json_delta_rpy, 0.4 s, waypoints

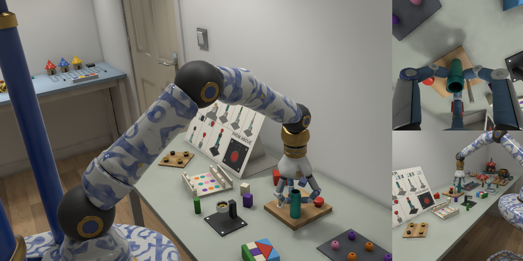R 556 231 870, -1 0 -100, -82 58 1, 27, tips 0 -25 133, 16 9 133, -18 10 133. Base. Camera 271 -634 1494, 3 92 -40, 99 -8 -9

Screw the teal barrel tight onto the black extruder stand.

{"arm": {"position": {"x": 0.2, "y": 0.1, "z": 2.5}, "rotation": {"roll": 0.0, "pitch": 0.0, "yaw": 0.5}, "grip": 0.07, "thumb": {"thumb_x": 0.0, "thumb_y": 13.4, "thumb_z": -6.2}, "index": {"index_x": -13.0, "index_y": -7.8, "index_z": -11.0}, "middle": {"middle_x": 16.3, "middle_y": -9.4, "middle_z": -11.2}}, "base": {"forward": -0.1, "left": 0.2, "turn_left": 0.0}}
